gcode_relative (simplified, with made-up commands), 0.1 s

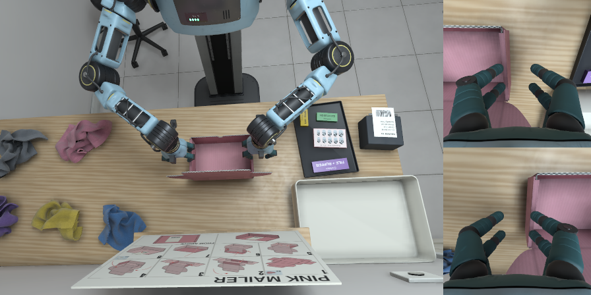R 512 -139 903, 1 0 -100, 0 100 0, 41, tips 19 -29 131, 19 29 131, -19 29 131, -19 -29 131. L 512 140 902, 0 0 -100, 0 100 0, 42, tips 19 29 131, 19 -29 131, -19 -28 131, -19 29 131. Base. Camera 745 79 1793, -27 -8 -96, 3 100 -9

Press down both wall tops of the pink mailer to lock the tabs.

T1 G91 G1 X0.2 Y-0.2 Z-3.3 A0.0 B0.0 C0.0 S41.5
T2 G91 G1 X0.2 Y-0.3 Z-3.2 A0.2 B0.1 C-0.3 S41.6
